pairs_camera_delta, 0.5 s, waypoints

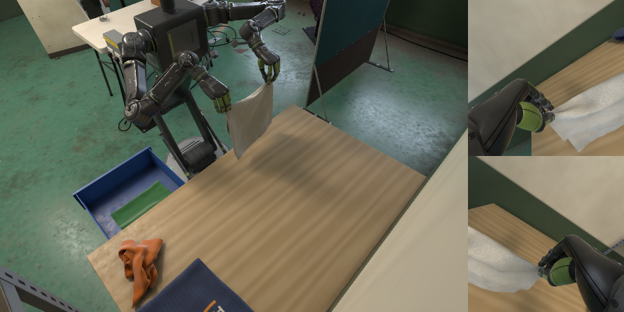R -27 -190 1125, 32 71 63, 64 33 -70, 0, tips 15 37 125, 22 51 126, 3 49 124, -13 47 122, -27 49 109. L 148 -321 1226, 16 83 53, -64 -32 70, 0, tips 17 -36 124, 22 -51 126, 2 -49 125, -12 -47 122, -28 -49 110. Base. Camera 1849, -5 -65 -76

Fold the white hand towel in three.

R: thumb thumb_x=+4 thumb_y=+36 thumb_z=-18 index index_x=-3 index_y=-21 index_z=-10 middle middle_x=+2 middle_y=-7 middle_z=-4 ring ring_x=+0 ring_y=+0 ring_z=+0 little little_x=+0 little_y=+0 little_z=+0 | L: position x=+0 y=+0 z=+0 thumb thumb_x=+2 thumb_y=-33 thumb_z=-16 index index_x=-4 index_y=+22 index_z=-11 middle middle_x=+3 middle_y=+9 middle_z=-5 little little_x=+0 little_y=+0 little_z=+0 | base forward=+0 left=+0 turn_left=+0.0
